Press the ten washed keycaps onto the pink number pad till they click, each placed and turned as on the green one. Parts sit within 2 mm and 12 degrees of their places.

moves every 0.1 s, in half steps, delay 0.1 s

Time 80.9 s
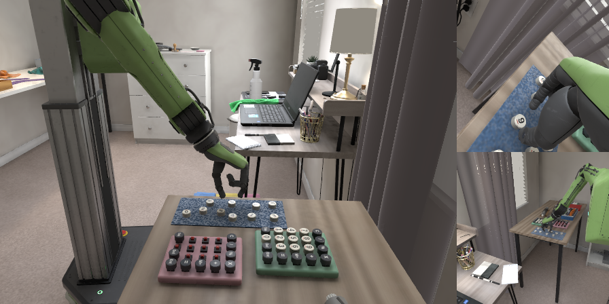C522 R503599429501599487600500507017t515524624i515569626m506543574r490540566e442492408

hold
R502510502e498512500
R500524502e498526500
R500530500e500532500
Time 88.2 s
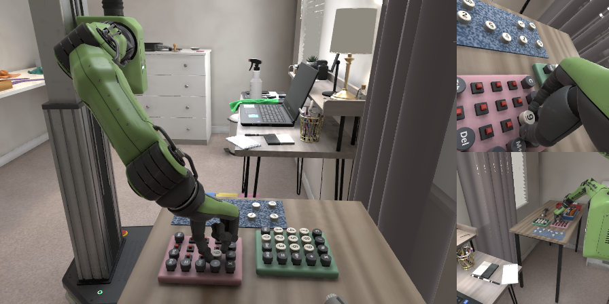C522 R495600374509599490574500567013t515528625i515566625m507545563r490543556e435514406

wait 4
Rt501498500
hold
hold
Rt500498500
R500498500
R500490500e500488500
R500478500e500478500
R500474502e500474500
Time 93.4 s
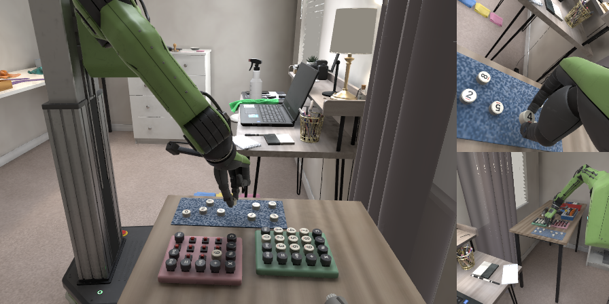C522 R503591413513599495538499593006t515531624i515561625m507544568r490540560e445490409

R498450502e500456500
R498452502e500456500
R498452502m500500497r500501498e500456500
R496454501e500456500
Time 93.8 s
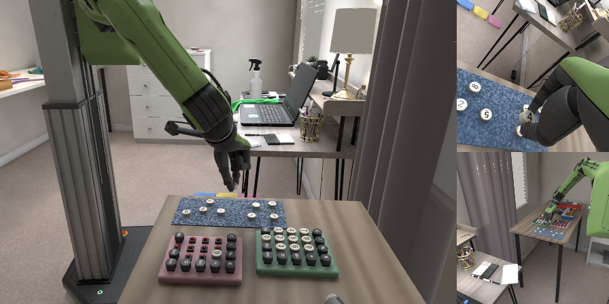C522 R504582413514599495538499592006t515531624i515561625m507544565r490541557e445482409

R498462502e500458500
R498476502e500470500
hold
hold
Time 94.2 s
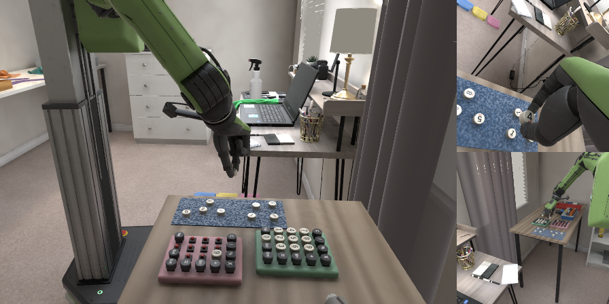C522 R503574413514599494538500592006t515532624i515561625m507544563r490542556e445473409

hold
hold
hold
R497506493500512502500
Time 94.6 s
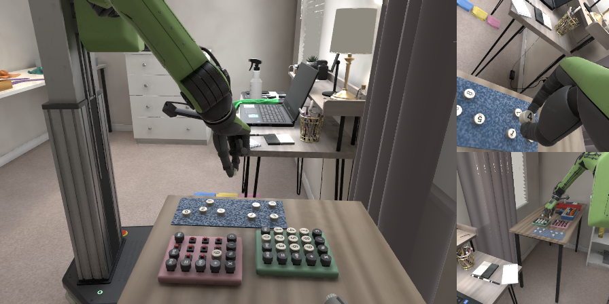C522 R503575413514599494538500592006t515532624i515561625m507544563r490542556e445473409

R495516485500526502500
R494524478500538502500
R491526474500548502500
R490530469500554502500
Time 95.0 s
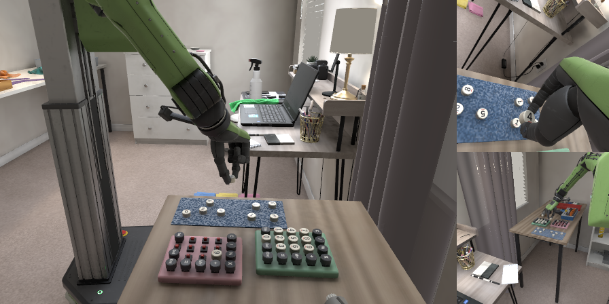C522 R502578409510599491557501582006t515532624i515561625m507544563r490542556e442475408

R489534467502558502500
R488536463502562502500
R486534460500566502500
R484532462500568502500
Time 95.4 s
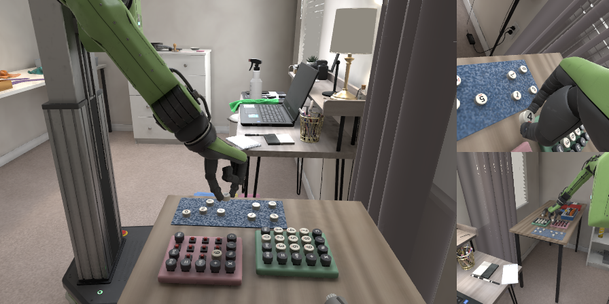C522 R499587401503599489590502543006t515532624i515561625m507544563r490542556e432482405

R479528463500566500500
R479526465498564500500
R477520466496562499500
R478516471496558499500
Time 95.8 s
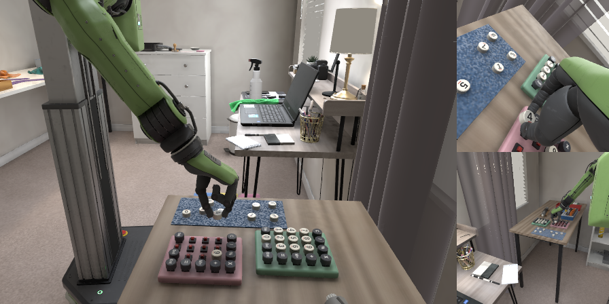C522 R494592393497599488600502496006t515532624i515561625m507544563r490542556e428485404

R477510473497552497500
R480508479496542499500
R485504486496532499500
R491502492496518499500
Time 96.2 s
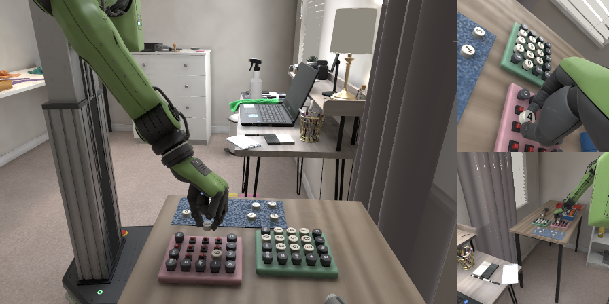C522 R490594388494599487594501467006t515532624i515561625m507544563r490542556e429485405

hold
hold
hold
hold
R502508500e502508500
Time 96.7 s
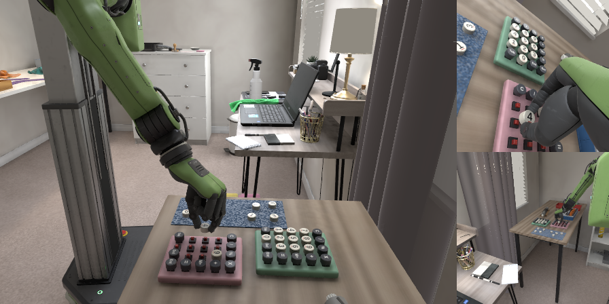C522 R489594388494599486592500462006t515532624i515561625m507544563r490542556e430484405

R500522500e502522500
R500532500e502532500
R500528500e502528500
hold
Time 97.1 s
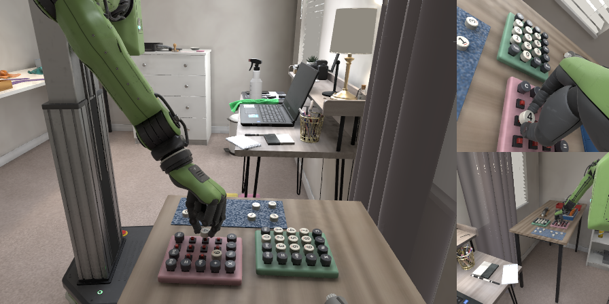C522 R489599387494599486592500462006t515532624i515561625m507544563r490542556e430490405

hold
hold
R500500500
hold
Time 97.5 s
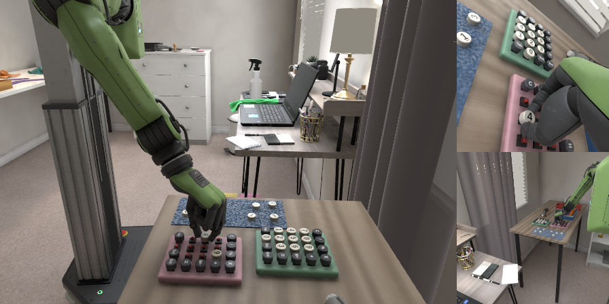C522 R489600388494599486592500462006t515532624i515561625m507544563r490542556e430490405

Rt500507498i501493498m500501500r500501500
Rt500502500i500498500m500501500r500501500
Rt500499500i500501500m500499500r500499500
Rt500498500i500502500m500499500r500499500
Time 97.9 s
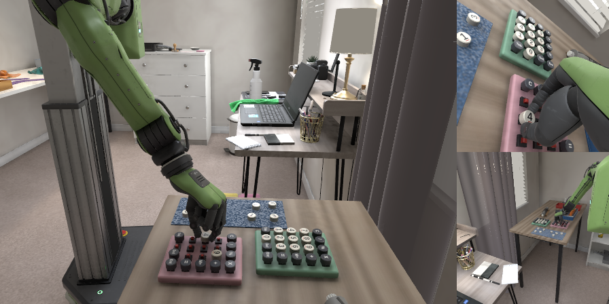C522 R489600388494599486592500462008t515531624i515562625m507545563r490543556e430490405

Rt500497500i500503500
hold
Ri500502500m500500502r500500502
Rt500499500i500502500m500499506r500499505
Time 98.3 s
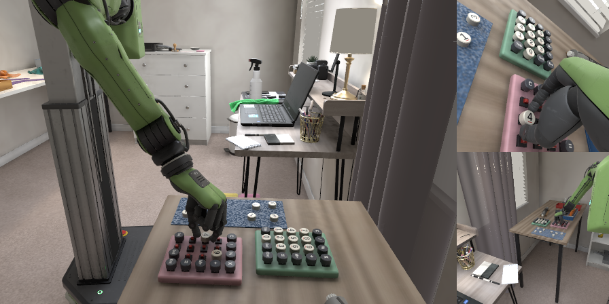C522 R489600387494599486592500462012t515528624i515565625m507544563r490542556e430490405

Rt500499500m500499507r500499507
Rm500500504
R500500500498500500500t500499500m500500502r500499505
R502494502487500501500m500500502
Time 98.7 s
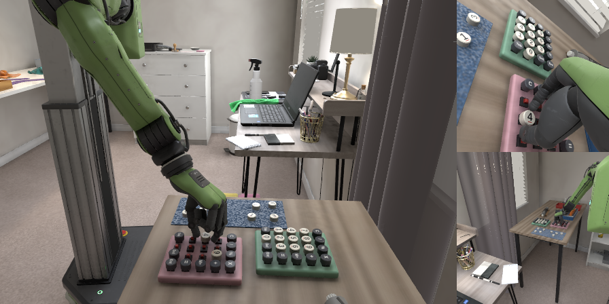C522 R489600387494599486592500462013t515527624i515567626m507543569r490541563e430490405

R501488504477498503500
R501482506471494504500m500500502r500500501
R502480511472490504500t500498501i499502500m499500502
R510482521481484504500m499500502
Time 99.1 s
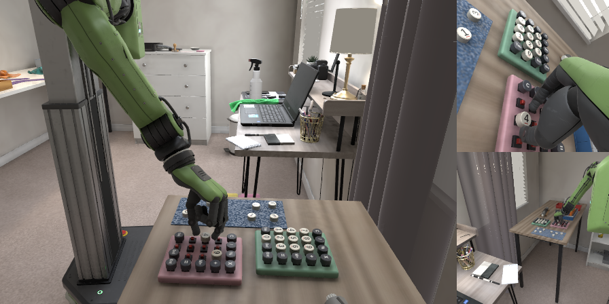C522 R489597388493595469594496465013t515527624i515567626m507543571r490540566e430490405

R520488533493476505500i500501500m500500502
R525496544503466507500m500501502
R525504553513460507500
R516512557523454507500
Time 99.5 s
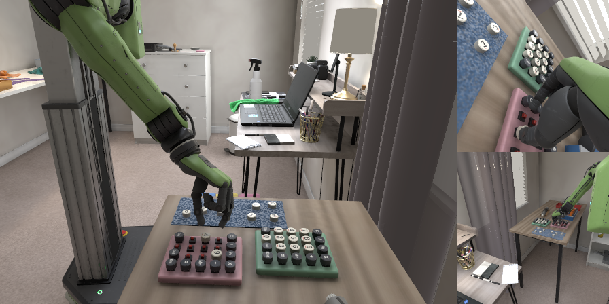C522 R494595395496594465599499485016t515525625i515569626m506543574r490540566e429490405

R506516559529450508500
R494514558535446508500
R482508555537446508500
R473500551537448510500
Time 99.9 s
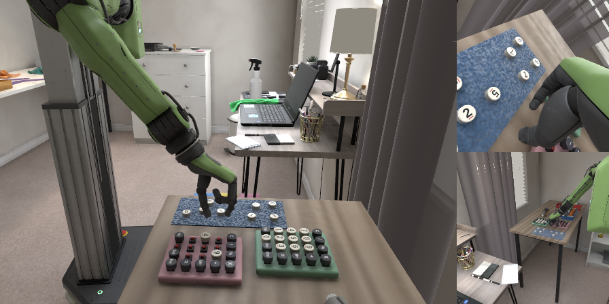C522 R494598409500599486597503523017t515525625i515569626m506543574r490540566e428491405

R465492548534452512500
R465488539530460511500
R471486531523470507500
R482490517513484505500
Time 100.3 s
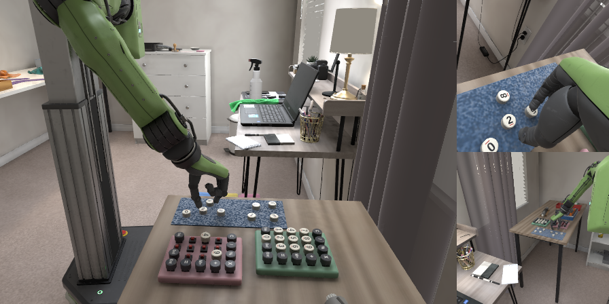C522 R488597418495600506586501552017t515525625i515569626m506543574r490540566e431489405

R492496507
hold
hold
R502502500
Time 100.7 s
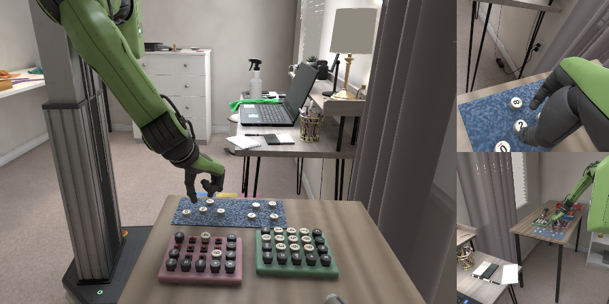C522 R485596420492599511582500558017t515525625i515569626m506543574r490540566e432489405

R500512500e498512500
R500526500e498528500
R500538500e498538500
R502540500e500540500
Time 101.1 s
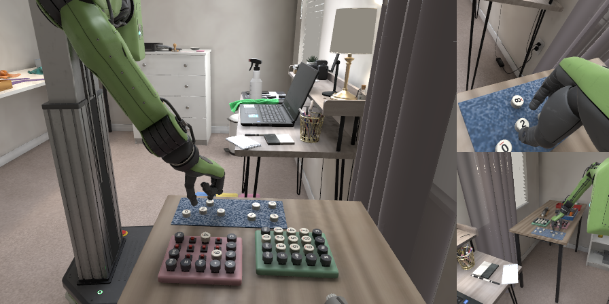C522 R485600420492599511582500558017t515525625i515569626m506543574r490540566e431494405

R502530500e500530500
hold
hold
hold
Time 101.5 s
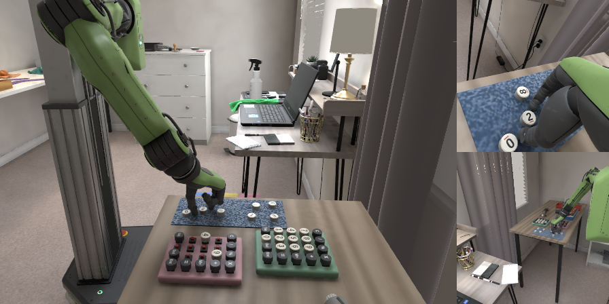C522 R486605420492599511582500558017t515524625i515569626m506543574r490540566e432498405

hold
Rt500504500i500498500
Rt500507500i500494500
hold
Rt500507500i500494500
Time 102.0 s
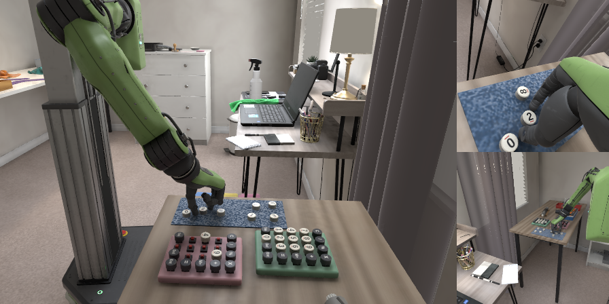C522 R485605420492599511582500558011t515528625i515566626m506543574r490540566e432498405

Rt500504499i500497499
Rt501508498i501493498m500500499r500500499
Rt501512496i502489497m500500497r500500497
Rt500510497i501491497
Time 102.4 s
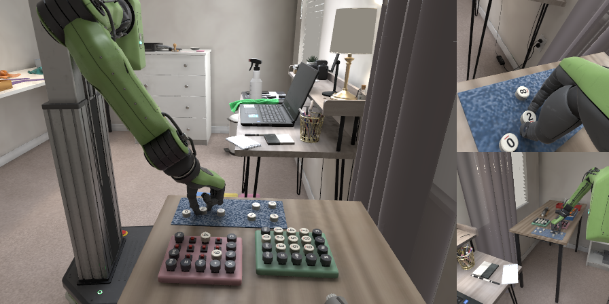C522 R485605420492599511582500558007t515532625i515563625m506544574r490540565e432498405

Rt500505498i500494498m500500497r500500497
Rm500500497r500500497
Ri501495499m500500497
Rm500500497r500501498
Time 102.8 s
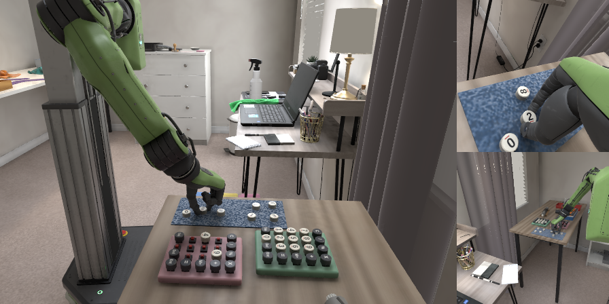C522 R485605420492599511582500558007t515531624i515562625m506544570r490540561e432498405

hold
hold
R500494500e498494500
R500480500e498480500
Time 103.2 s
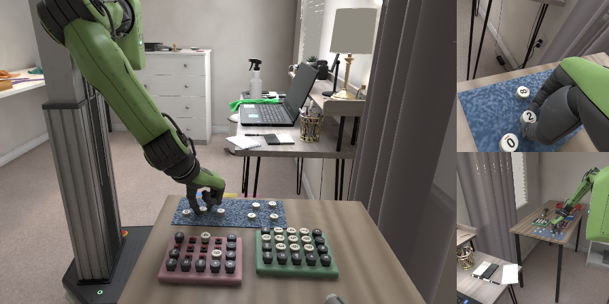C522 R485605420492599511582500558007t515532624i516563625m506544568r490541560e432497405

R500462500e500466500
R500450502e500456500
R498442502e502452500
R498444502e502454500
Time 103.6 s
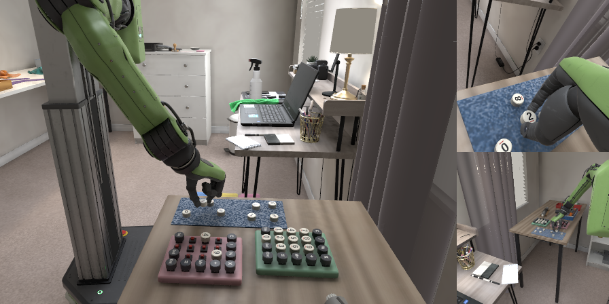C522 R486598420492599512582500558007t515532624i516563625m506544567r490541560e432491405

R498448502e500456500
R496456501e498458500
R496468501e494464499
hold
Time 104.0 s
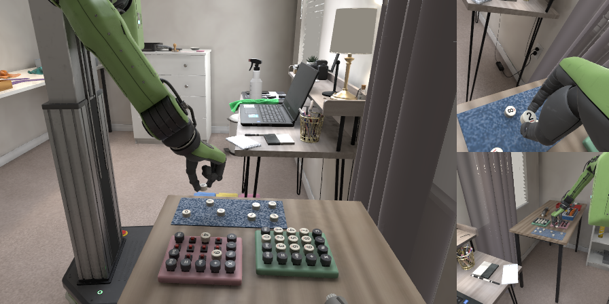C522 R486587420492599512582500558007t515532624i516563625m506544567r490541560e432481405

hold
hold
hold
R502498500
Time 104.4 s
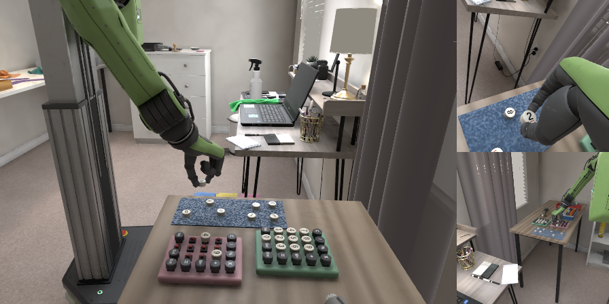C522 R485586420492599512582500558007t515532624i516563625m506544567r490541560e431479405

R500498498500502500500
R501504488500512500500
R501510476500524502500
R499512465499534504500
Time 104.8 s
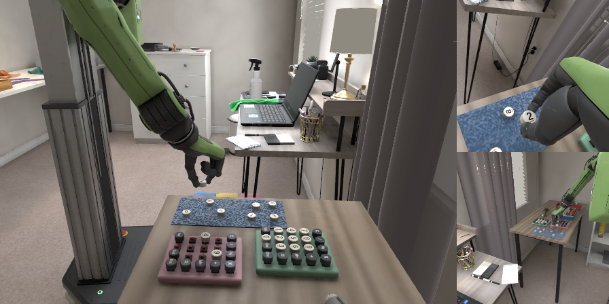C522 R486586418492599512585500552007t515532624i516563625m506544567r490541560e430480405

R501514457499542504500
R500518451499550504500
R499518447499554504500
R498518444499558504500
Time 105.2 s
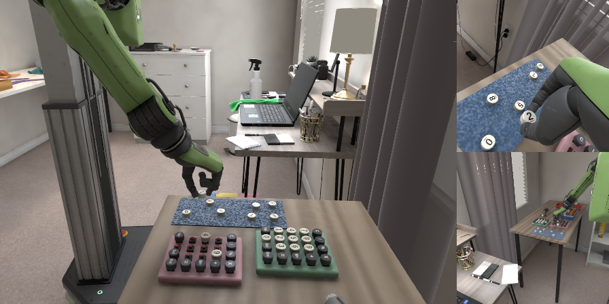C522 R486590409493599514598503522007t515532624i516563625m506544567r490541560e424483404

R496516442500560502500
R494514441500562502500
R492512441498562500500
R491510445496560499500t501506499i500494498m500500499r500501500
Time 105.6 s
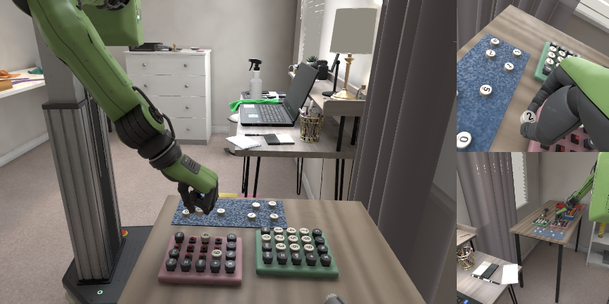C522 R485593398497599516598505483007t515532624i516563625m506544567r490541560e420486404

R491508449497558497500
R489504455497552497500t501505499
R488502461497546497500
R488498469495538497500
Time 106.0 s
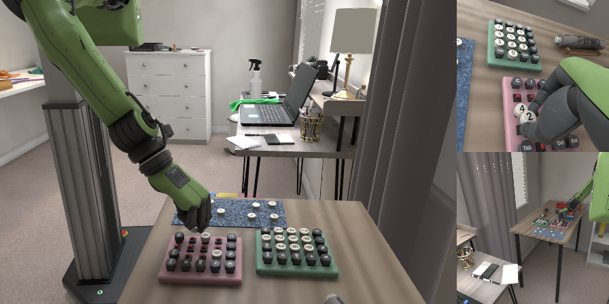C522 R483594385506599513580503440007t515531624i515562625m506544567r490542560e418488404

R491498477497530497500
R496496489498516498500
R498498498
R500500500498500500500
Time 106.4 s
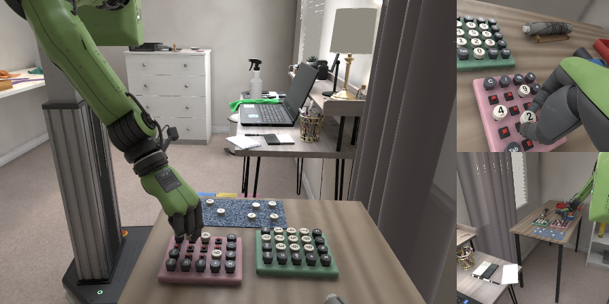C522 R482594381510599510567500426007t516531624i515562625m506544567r490542560e418487404

hold
hold
hold
hold
